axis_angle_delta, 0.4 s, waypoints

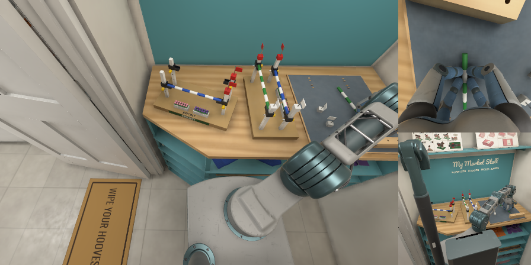R 424 -606 27, 0 0 -100, 60 80 0, 19, tips 0 -18 158, 19 0 158, 0 20 158, -19 0 158. Base. Camera 7 159 673, 50 -3 -87, -5 -100 0

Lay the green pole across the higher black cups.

position: 0.0 0.0 0.0; gripper: 0.8; thumb: 0.0 0.7 -0.2; index: -1.0 0.0 -0.4; middle: 0.0 -0.8 -0.3; ring: 0.8 0.0 -0.3
